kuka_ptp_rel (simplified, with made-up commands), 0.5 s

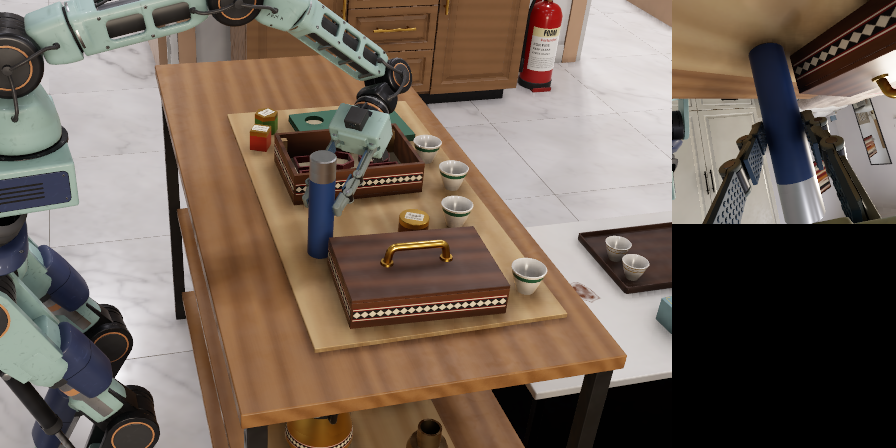R joints 5 72 6 57 -45 105 -32, 492 -191 111, -66 -61 -44, 68 -74 0, 43. Torso joints 350. Base. Camera -19 -1404 897, 34 77 -54, 93 -38 4

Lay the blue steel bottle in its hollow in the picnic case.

PTP_REL {A1 1.10, A2 -10.37, A3 2.04, A4 6.01, A5 5.22, A6 -5.39, A7 7.85}
GRIP(33.1)
